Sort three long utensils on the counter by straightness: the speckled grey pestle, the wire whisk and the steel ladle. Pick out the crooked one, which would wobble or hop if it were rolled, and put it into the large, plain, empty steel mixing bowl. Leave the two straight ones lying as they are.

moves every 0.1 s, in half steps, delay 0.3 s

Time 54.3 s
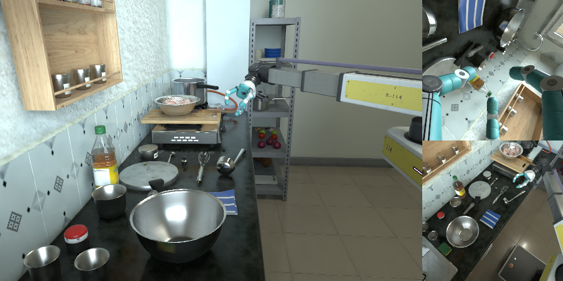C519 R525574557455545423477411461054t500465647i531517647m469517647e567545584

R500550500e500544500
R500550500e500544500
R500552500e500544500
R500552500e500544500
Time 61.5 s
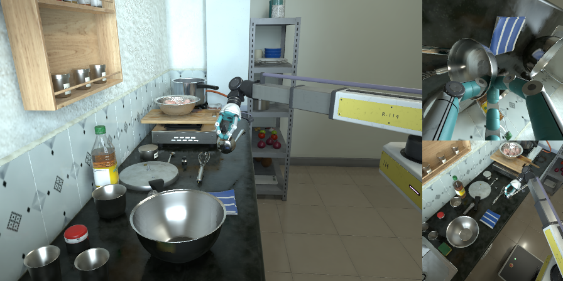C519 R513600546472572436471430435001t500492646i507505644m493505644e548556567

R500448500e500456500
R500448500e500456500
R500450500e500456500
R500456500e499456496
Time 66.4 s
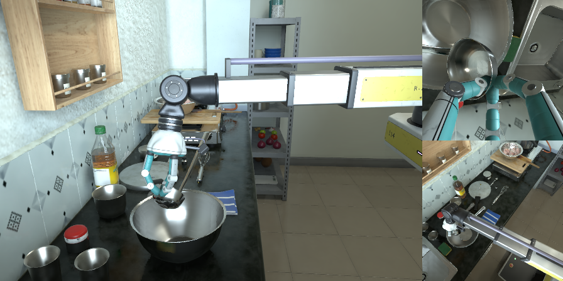C519 R470591412486594468462465414001t500492646i508504644m492504644e504533435

R499512501e500514503
R500526500e501526501
R503538500e501538499
R501548501e500544497
R500558500e497544494
R500558500e497544494
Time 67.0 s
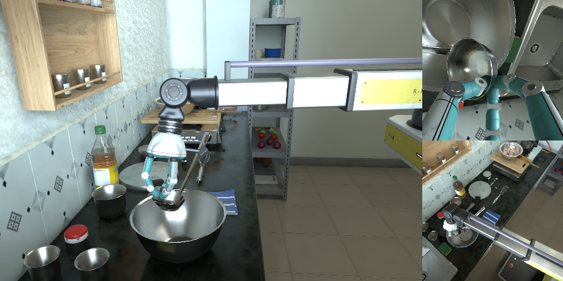C519 R470594412486593467463464414001t500492646i508504644m492504644e504536435

R500556500e497544497
R500554500e500544500
R500556500e499544499
R500554500e500544500
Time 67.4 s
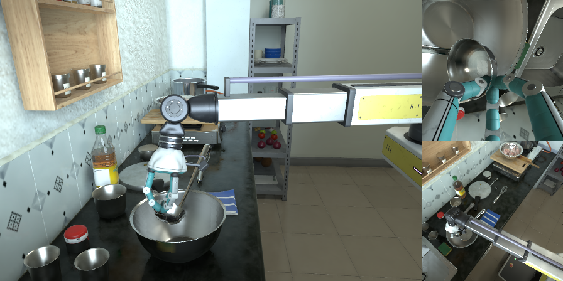C519 R470604412486594469462466414001t500492646i508504644m492504644e503546435

R501554501e500544500
R501552501e500544500
R500554500e499544499
R500554500e499544499
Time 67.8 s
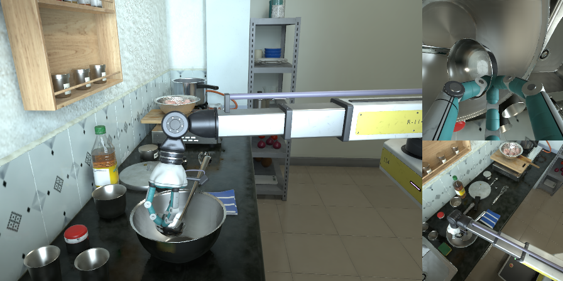C519 R470612412486594469462466414001t500492646i508504644m492504644e503556435

R500552500e500544500
R500544500e501544504
R500532500e501534504
Re500516503
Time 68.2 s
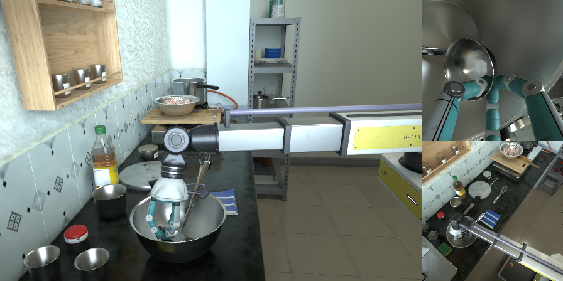C519 R470622412486594469462466414001t500492646i508504644m492504644e503566435

hold
hold
hold
R500500503t500514491i498492497m502493498
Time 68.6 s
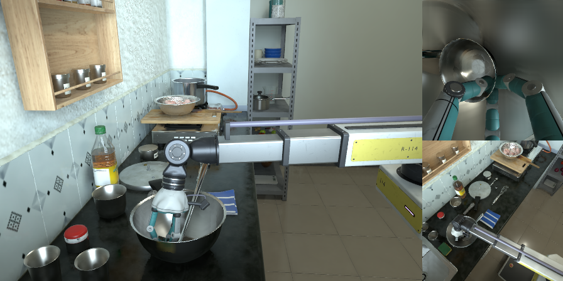C519 R470630412486594468463465414001t500493646i508504644m492504644e504573435

R501500504t500506497i499496499m501497499
R501500504t500499500i501500500m499500500
R501500504i501500500
R501500504t500499500i501500500m499500500
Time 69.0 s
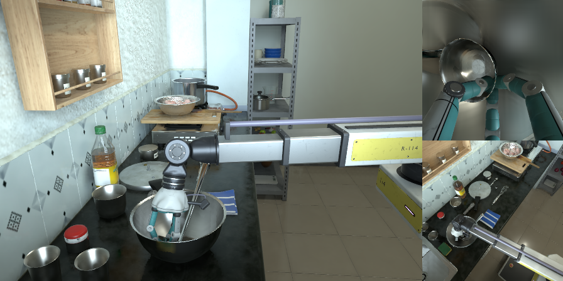C519 R470630413486594468462465414001t500493646i508504644m492504644e504573435

R503500503i501500500m499500500
Rt500499499i502501500m498501500
Rt500493499i507504500m493503500
Rt500486499i511506501m487507501
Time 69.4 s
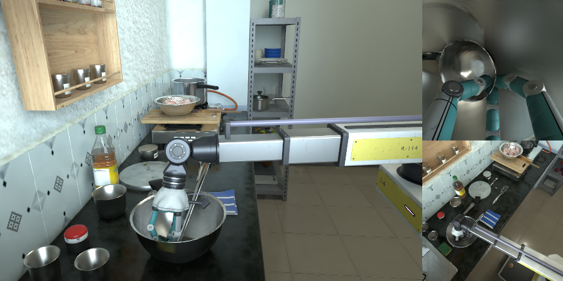C519 R470630413486594468462465414005t500490647i509505644m491505644e504573436

Rt500485501i513508502m486508502
Rt500486501i513508502m486508502
Rt500489501i512507502m488507502
Rt500489500i512507501m489507501
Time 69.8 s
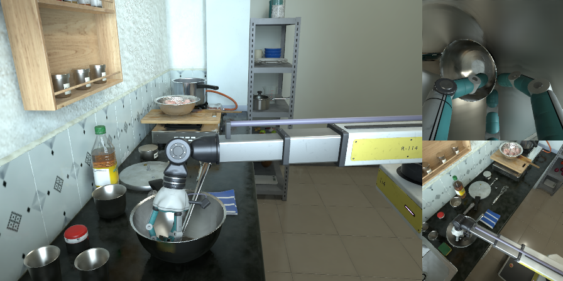C519 R471630413486594468462465414022t500481646i516509645m483509645e504573436

Rt500489500i511506500m489507500
Rt500490500i509505500m491506500
Rm495503500
Ri502501500
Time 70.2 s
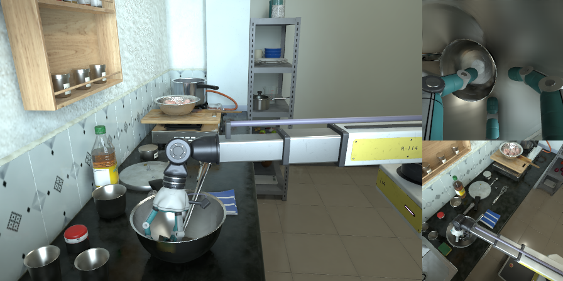C519 R471630413486594468462465414054t500466647i530518647m469518647e504573436

Rm501499500
R500498500
R500488500e500490500
R500476500e500476500
R500462500e501464501
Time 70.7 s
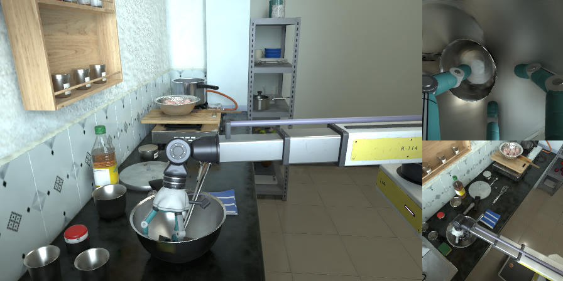C519 R471630413486594468462465414069t500458647i537521647m463521647e504573436

R500452500e501458504
R500442500e504454507
R500442500e503456506
R500444500e501456504
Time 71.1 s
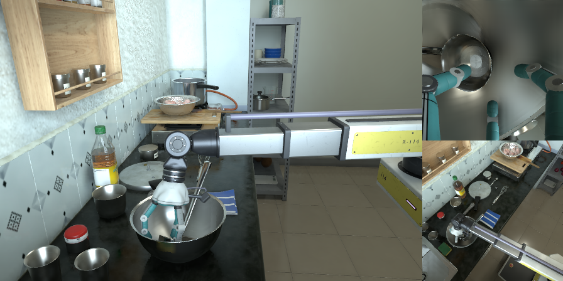C519 R471624413486594468463465414068t500458647i537521647m463521647e504568436

R500444500e501456504
R500444500e501456501
R500444500e501456501
R500446500e500456500
